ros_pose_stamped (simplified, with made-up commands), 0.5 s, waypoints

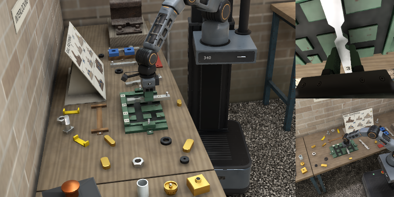R 494 -335 57, 0 0 -100, -98 -17 0, 24. Base. Camera 1962 -240 874, -87 -6 -49, -4 100 -4
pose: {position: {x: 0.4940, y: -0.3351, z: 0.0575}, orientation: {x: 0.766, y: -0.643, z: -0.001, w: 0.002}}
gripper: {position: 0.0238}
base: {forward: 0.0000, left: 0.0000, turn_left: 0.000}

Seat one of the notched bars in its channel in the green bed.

pose: {position: {x: 0.4931, y: -0.3392, z: 0.0350}, orientation: {x: 0.765, y: -0.645, z: 0.001, w: -0.003}}
gripper: {position: 0.0003}
base: {forward: -0.0003, left: 0.0000, turn_left: 0.000}
